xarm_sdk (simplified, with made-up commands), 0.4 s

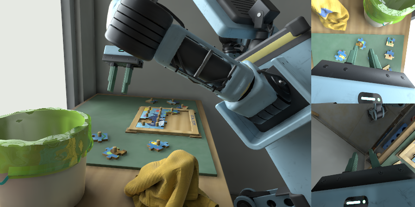R 347 -340 180, -23 3 -97, 19 98 -1, 33. L 460 358 208, -12 39 -91, 95 31 1, 33. Base. Camera -7 837 348, 55 -79 -26, -81 -58 4
right.set_servo_cartesian([346.7, -340.0, 180.5, -179.5, -13.3, 168.9])
right.set_gripper_position(258)
left.set_servo_cartesian([460.0, 358.5, 207.7, 179.4, -24.0, 108.4])
left.set_gripper_position(253)
base.move(0.0, 0.0, 0.0)

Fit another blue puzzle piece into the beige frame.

right.set_servo_cartesian([357.5, -335.6, 177.3, -179.5, -13.3, 173.9])
left.set_servo_cartesian([460.0, 358.6, 197.7, 179.4, -23.9, 108.4])
base.move(-0.1, 0.4, -0.1)
